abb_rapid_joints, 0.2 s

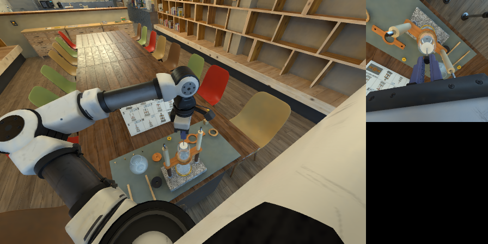R joints -30 103 70 131 68 96 27, 501 -210 1071, 0 0 -100, -74 67 0, 12. Torso joints 672. Base. Head -32 46. Camera 238 -42 1465, 59 -37 -72, -53 -85 0
MoveAbsJ [-29.5,103.0,70.5,130.9,67.5,95.8,27.2], vmax, fine, tool0;
g_MoveTo 12.2;
Set_torso [672.1];
Set_base [0.0,0.0,0.0];
Set_head [-31.9,46.2];

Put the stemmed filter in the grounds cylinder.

MoveAbsJ [-29.6,102.4,71.7,131.6,68.7,95.1,27.0], vmax, fine, tool0;
g_MoveTo 0.2;
Set_base [-0.1,0.0,0.0];
